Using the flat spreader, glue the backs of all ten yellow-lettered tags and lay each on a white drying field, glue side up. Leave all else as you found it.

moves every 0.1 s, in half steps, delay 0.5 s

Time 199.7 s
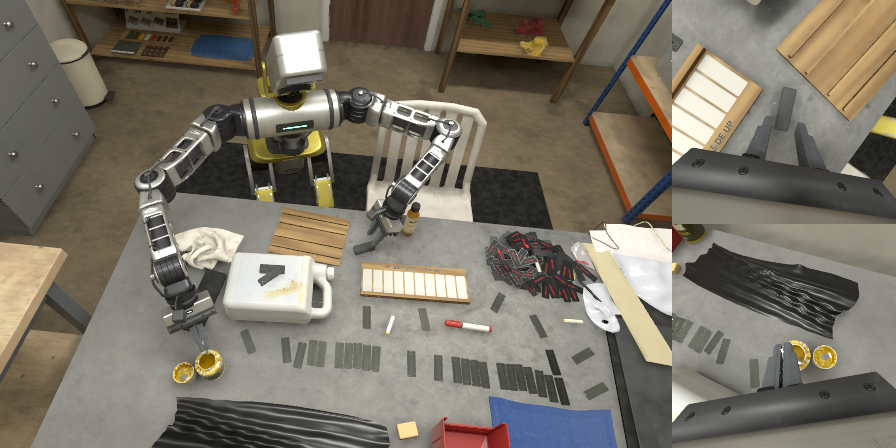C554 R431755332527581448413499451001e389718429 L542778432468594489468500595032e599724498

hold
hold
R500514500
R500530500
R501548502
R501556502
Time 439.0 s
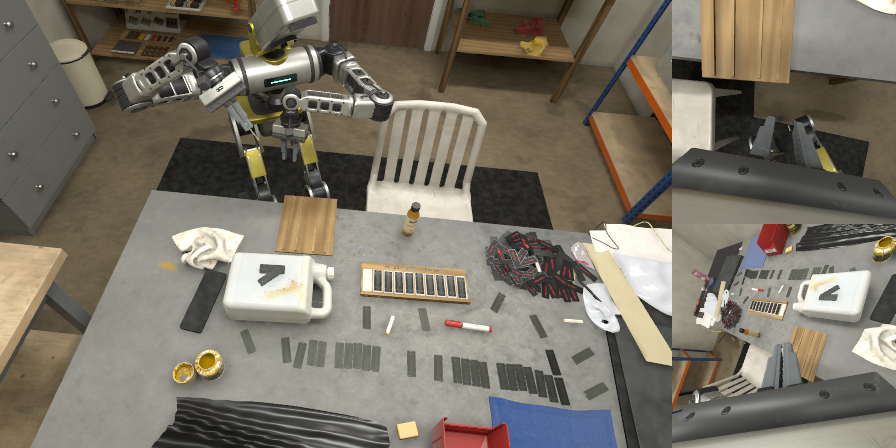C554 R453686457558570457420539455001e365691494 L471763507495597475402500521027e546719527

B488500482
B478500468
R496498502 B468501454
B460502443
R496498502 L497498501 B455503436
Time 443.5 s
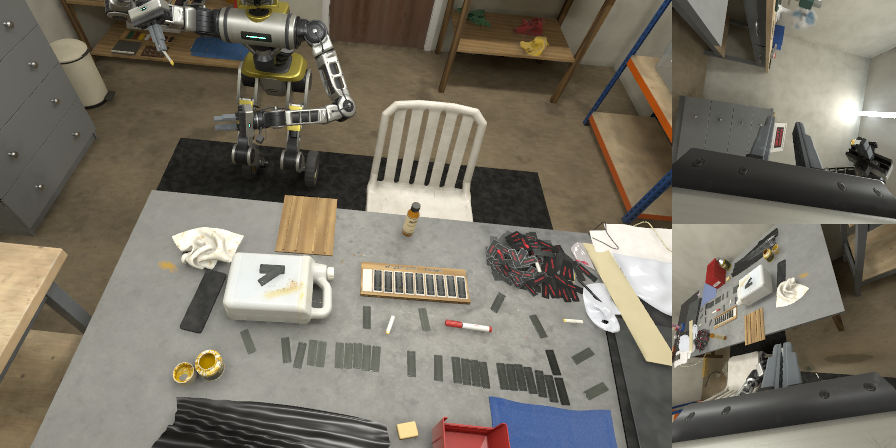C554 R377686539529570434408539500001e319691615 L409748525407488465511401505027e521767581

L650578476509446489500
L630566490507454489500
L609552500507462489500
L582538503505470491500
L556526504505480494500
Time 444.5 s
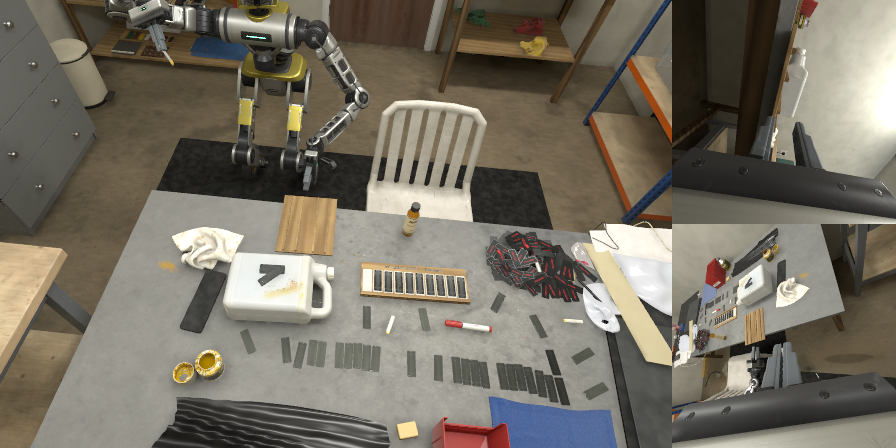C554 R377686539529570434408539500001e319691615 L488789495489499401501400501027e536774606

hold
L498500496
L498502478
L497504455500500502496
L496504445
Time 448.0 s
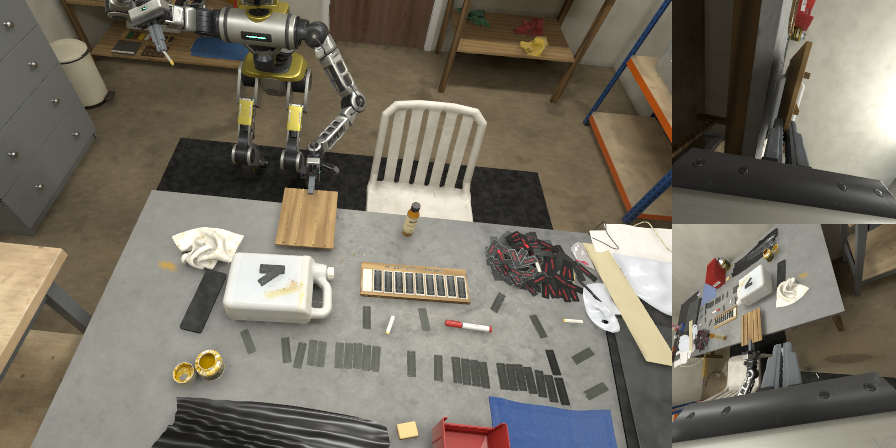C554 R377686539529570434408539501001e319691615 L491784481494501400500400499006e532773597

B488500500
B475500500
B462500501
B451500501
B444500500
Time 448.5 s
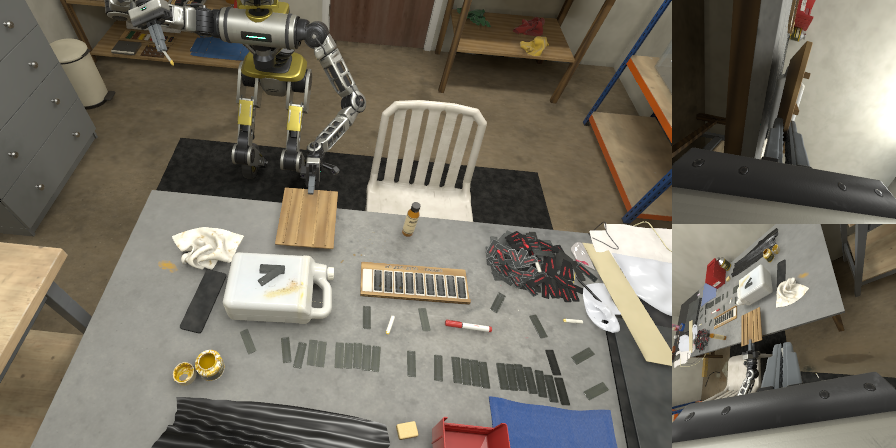C554 R377686539529570434408539501001e319691615 L491784481494501400500400499006e532773597

B440500500
L500496500 B438500500
B440500500
B446500500
B454500501
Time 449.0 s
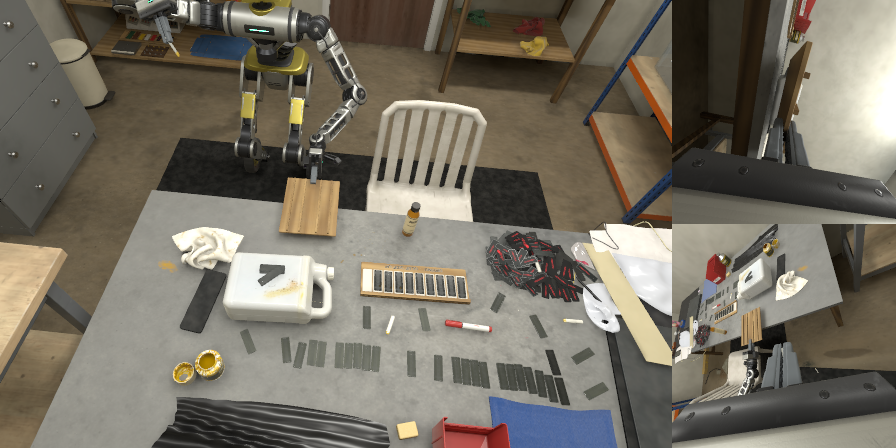C554 R379686554529570435408539500001e321691630 L493784497494501400500400499006e534773613

B464500501
B476500500
B489500500
hold
hold
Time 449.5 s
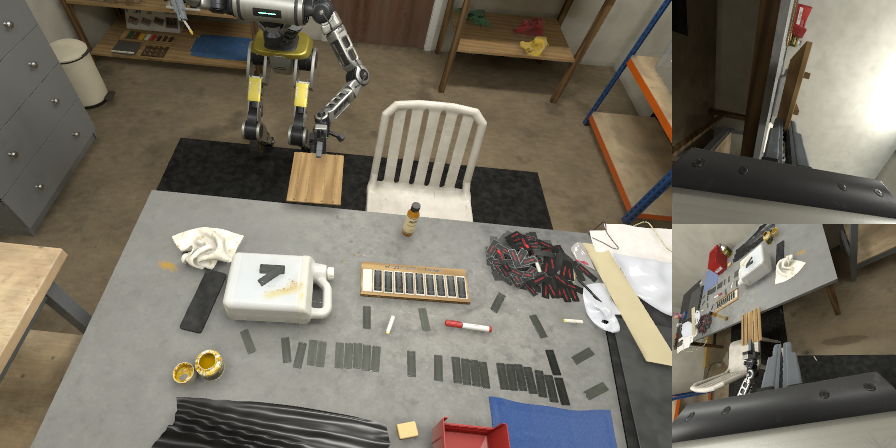C554 R383686587529570434408539500001e326691662 L497784529494500400500400500006e538773645

hold
hold
hold
R500502500 L500500500
R500508500e500508500 L500506500e500508500
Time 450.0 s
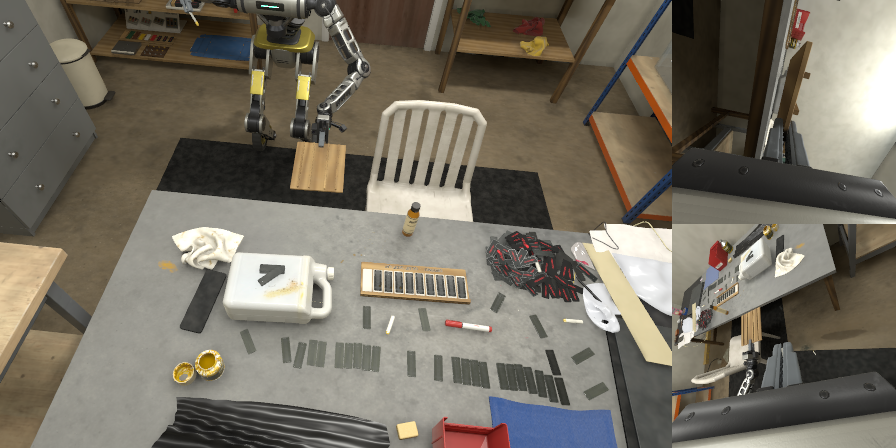C554 R385686598529570434408539500001e327691674 L499784541495500400500400499006e540773656

R500518500e500518500 L500518500e500518500
R500528500e500528500 L500528500e500528500
R500536500e500536500 L500534500e500538502
R500544500e498544502 L500542500e498544502
R500552500e496548502 L500552500e494548503
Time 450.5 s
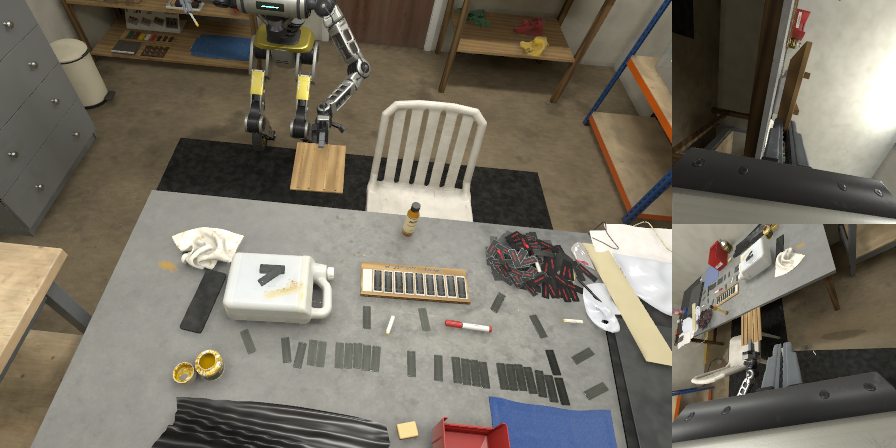C554 R385686598529570434408539500001e327691673 L499784540495500400500400500006e540773656

R500548502e498544502 L500546500e496544504
R498540502e500540502 L500540500e500542502
R500538500e500540500 L500536500e502542500
R500542500e500542498 L500538502e502542500
R500542500e500542500 L500538500e500542502
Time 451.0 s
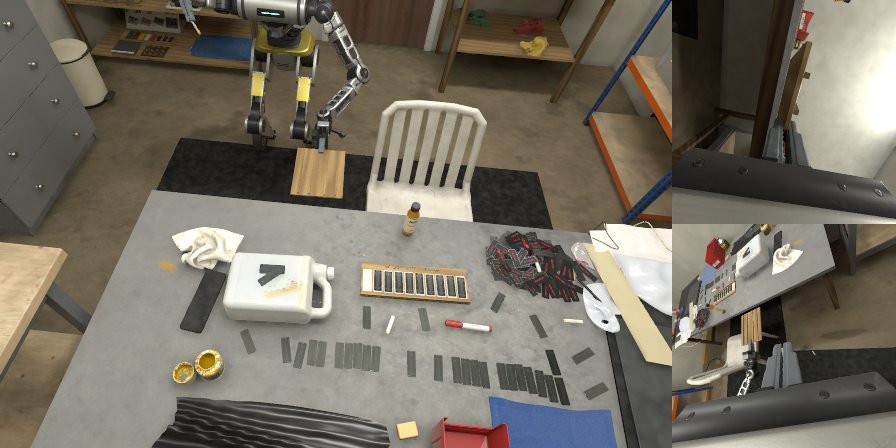C554 R385695598529570434408539500001e327700674 L499793540495500400500400500006e539781656

R500542500e500542500 L500540500e498544502
R500544500e500542500 L500542500e498544502
R500540500e500542500 L500540500e500542502
R498540500e500542500 L500538500e500542500
R500540500e500542500 L500540500e500542500
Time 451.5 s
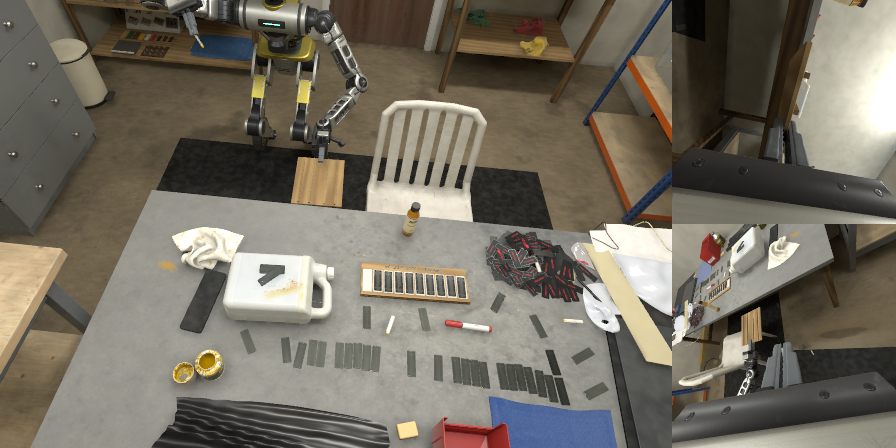C554 R385707598529570434408539500001e327712674 L499805541495501400500400499006e539793656

R500542500e500542500 L500540500e500542502
R500540500e500540500 L500538500e500542502
R500540502e500542500 L500538500e500542502
R500540502e500542500 L500540502e500542502
R500540500e500540500 L500538500e500542502
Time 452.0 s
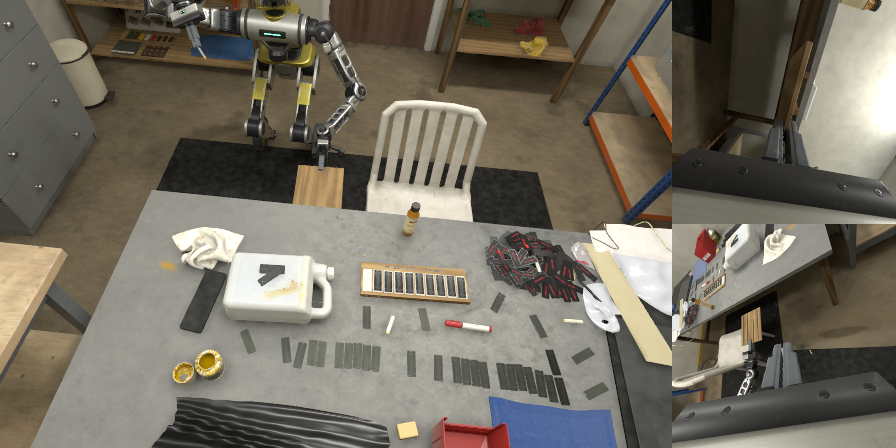C554 R385719598529570434408539500001e327723674 L499817540495501400500400499006e539805656

R500540500e500540500 L500538500e500542500
R500540500e500540500 L500538500e500542500
R500536500e502538498 L500532500e502540500
R500526500e504532496 L500522500e504534498
R500514500e502518498 L500512500e502522498
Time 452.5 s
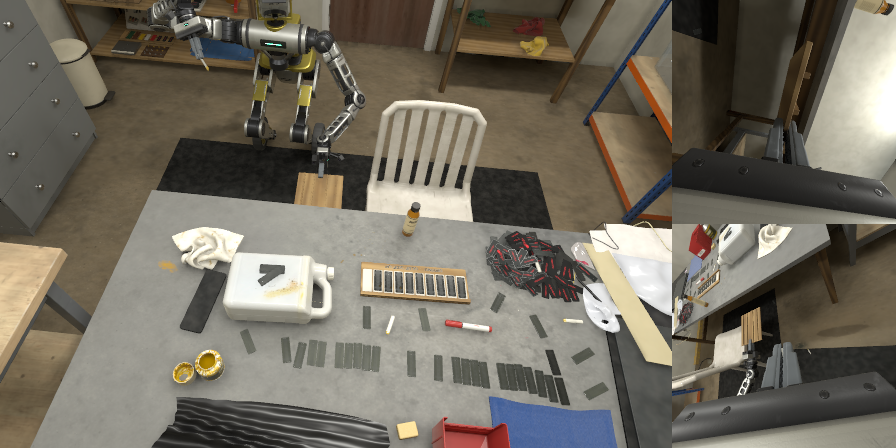C554 R385730598529570434408539500001e327735674 L499828540495500400500400500006e539816656

Le500508500
hold
hold
hold
L500514500502500500500
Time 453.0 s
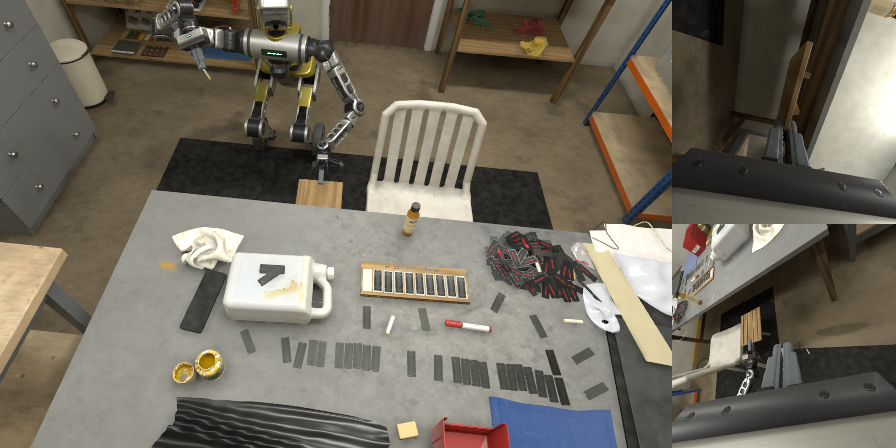C554 R385740598529570434408539500001e327745674 L499838540495501400500400499006e540827656

L504530498504500498500
L506552497508498499500
L509570495512498499500
L510586499516498498500
L514596504520498498500
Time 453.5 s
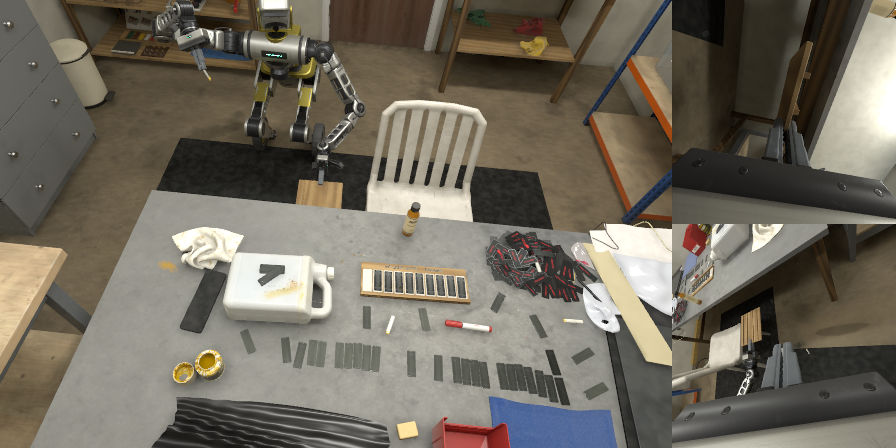C554 R385740598529570434408539500001e327746674 L499838540495500400500400500006e540827656

L513602508520498498500
L513602512520498498500
L512600517520500498500
L514598522520500500500
L513598528522498501500
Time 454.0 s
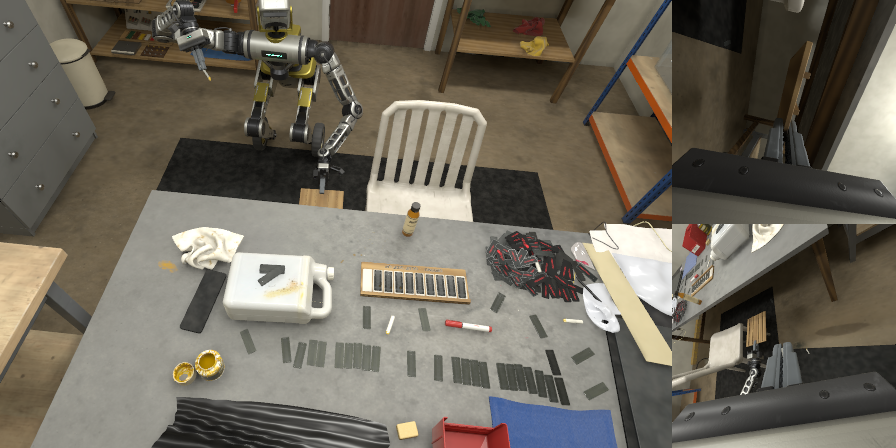C554 R385740598529570434408539500001e327746674 L501854540496511401499401489006e536830656

L510596533522498499500
L510594537520498498500
L511594542520498500500
L511592546522500501500
L510586550522500499500
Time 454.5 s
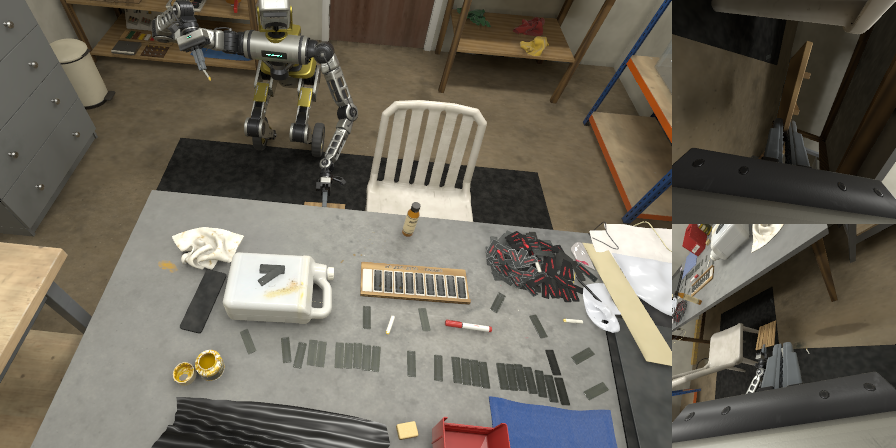C554 R385740598529570434408539500001e327746674 L505882543497531405498405469006e530833656

L508576549520498498500
L507564545516498500500
L506546533512498501500
L503530523508500501500
L501512510
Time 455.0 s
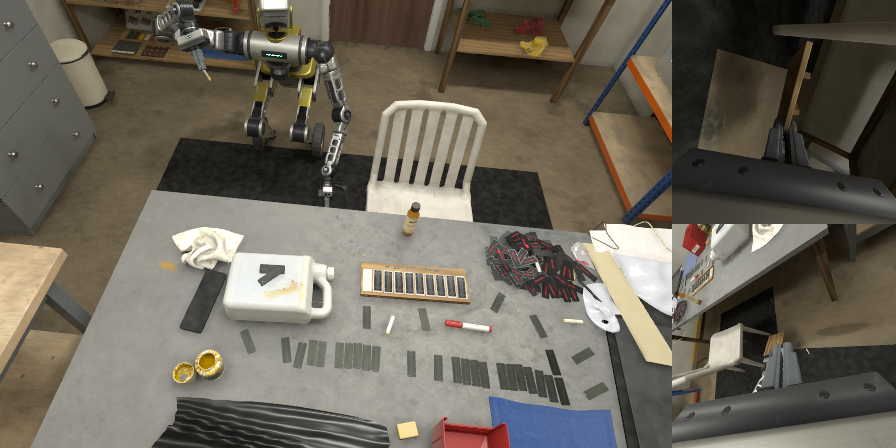C554 R385740598529570434408539500001e327746674 L508906553498549413499413451006e523836656

hold
L500498500500500500500
hold
hold
B501500500
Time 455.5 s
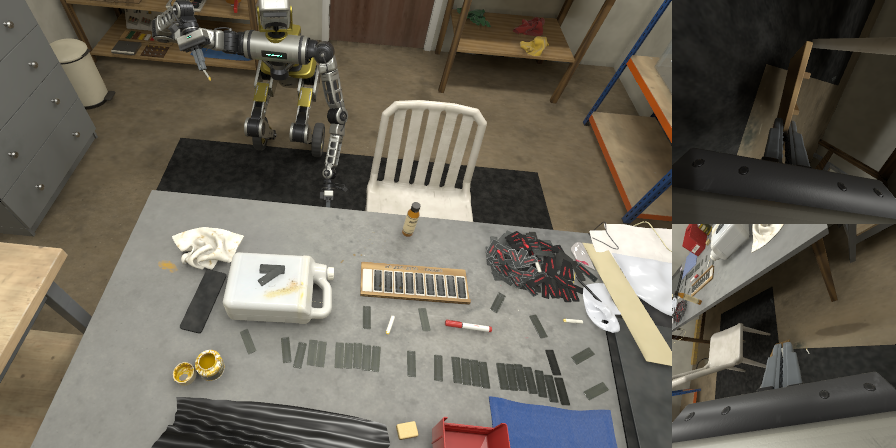C554 R385740598529570434408539500001e327746674 L510925564498564423499423436006e519838657

B506500500
B514500500
B523500501
B532500502
B541500502
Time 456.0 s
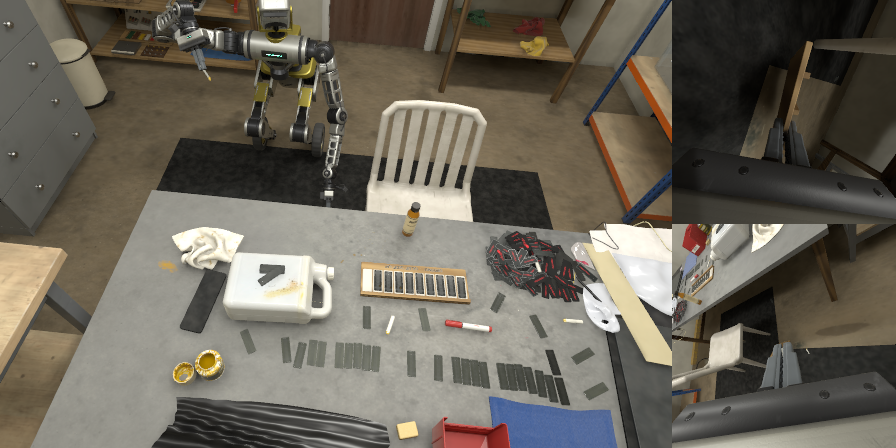C554 R385740598529570434408539500001e327746674 L510925565498564423499423436006e518838657

B548500501
B555500502
B560500502
B564500502
B566500502
